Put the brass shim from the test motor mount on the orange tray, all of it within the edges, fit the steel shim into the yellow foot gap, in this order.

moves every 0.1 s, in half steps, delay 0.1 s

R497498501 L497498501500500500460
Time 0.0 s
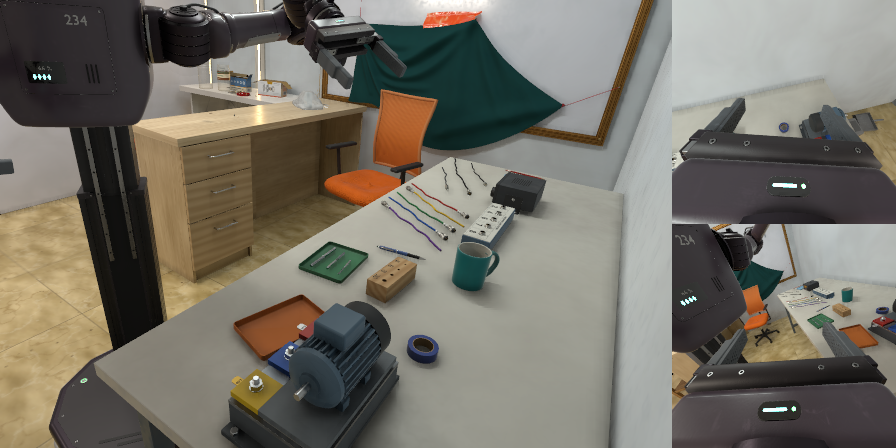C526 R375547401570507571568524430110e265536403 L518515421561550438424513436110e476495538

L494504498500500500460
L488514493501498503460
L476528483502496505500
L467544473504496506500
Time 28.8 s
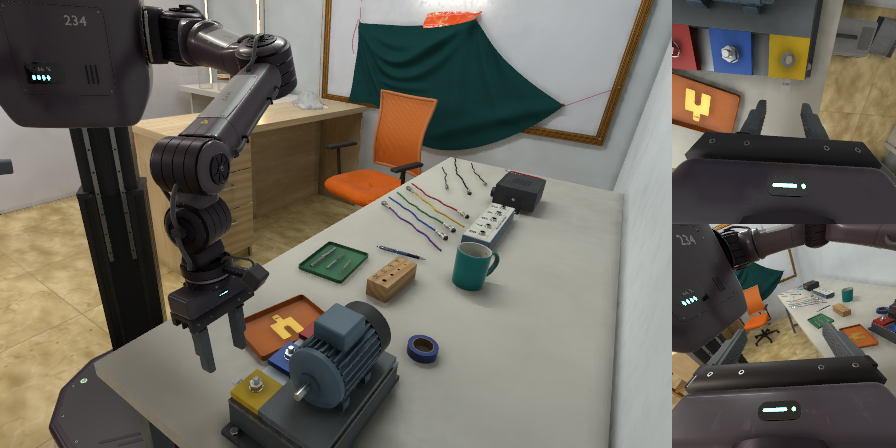C526 R375547401570507571568524430110e265536403 L464611366516598489444500417050e472514439

L485482512493500489500
L491488507496500494500
L496494505
hold
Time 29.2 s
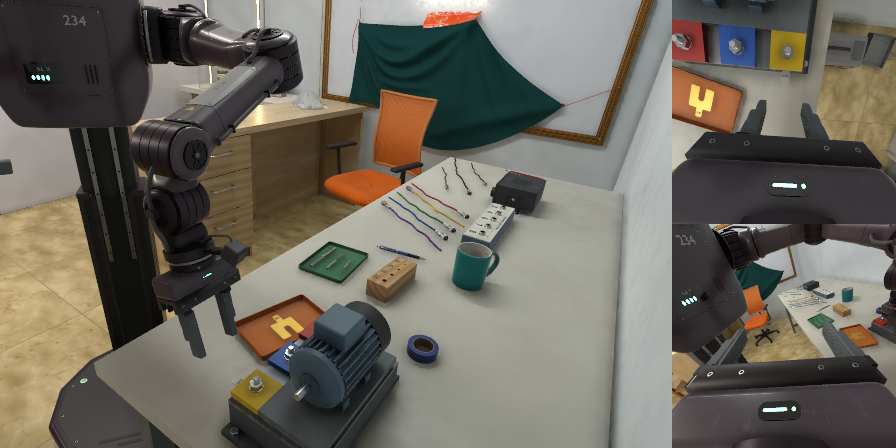C526 R375547401570507571568524431110e265536403 L461608367521597486444500417050e473513440

L501498503500500500500
hold
hold
L499500504
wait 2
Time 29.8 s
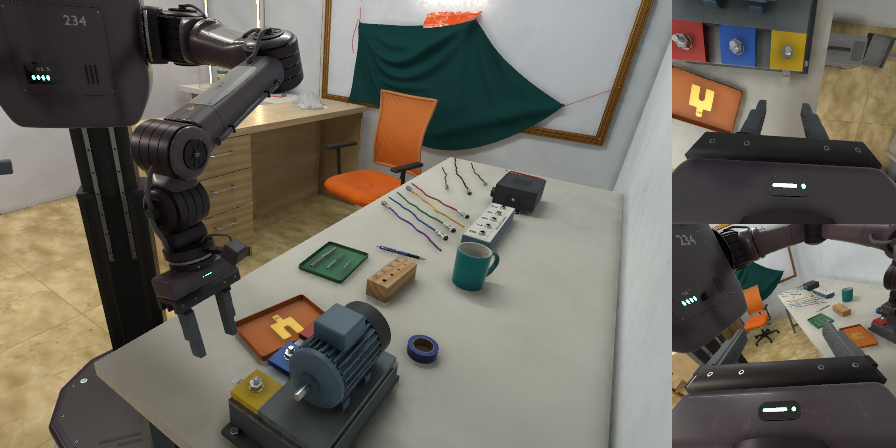C526 R375547401570507571568524430110e265536403 L461608368522597486444500417050e473512441

hold
L499498502
hold
L500498500
L500498500
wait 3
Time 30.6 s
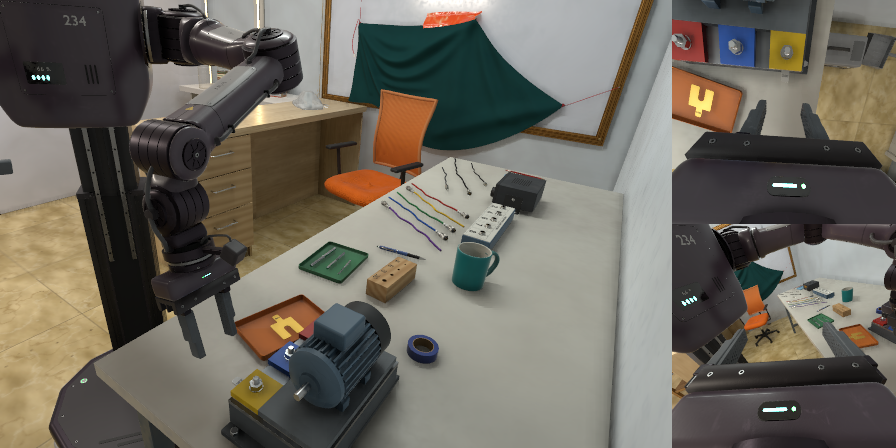C526 R375547401570507571568524430110e265536403 L461608367521597486444500417050e473512440

hold
hold
hold
hold
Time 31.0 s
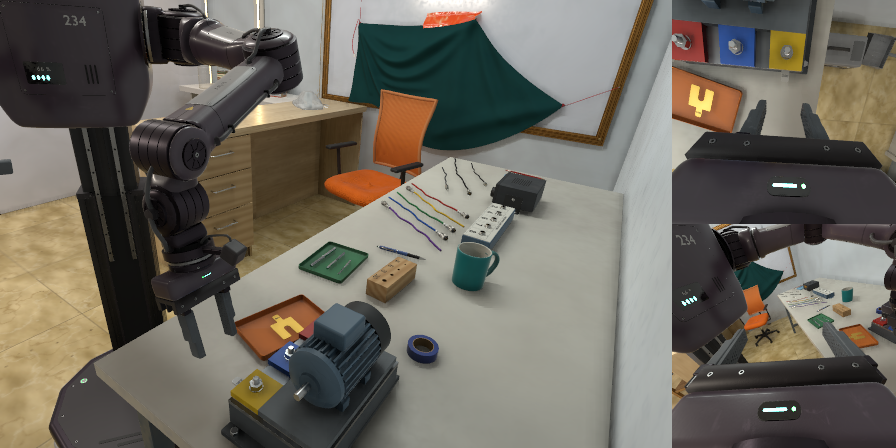C526 R375547401570507571568524430110e265536403 L461608367521597486444500417050e473512440

hold
hold
hold
hold
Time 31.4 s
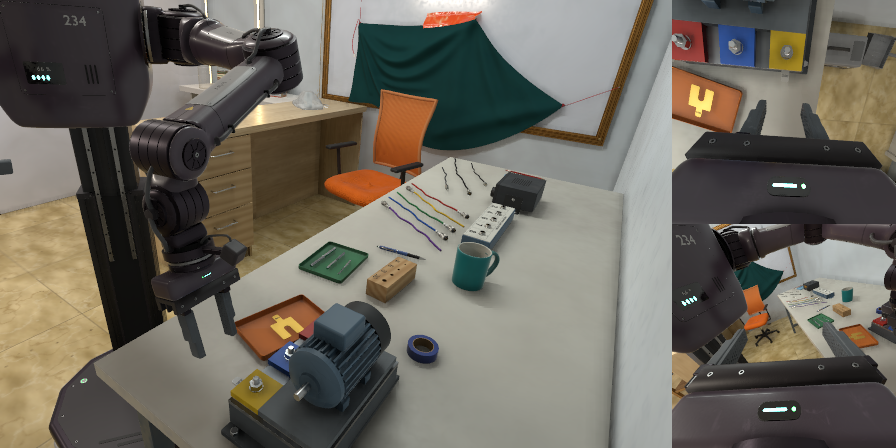C526 R375547401570507571568524430110e265536403 L461608367521597486444500417050e473512440

done
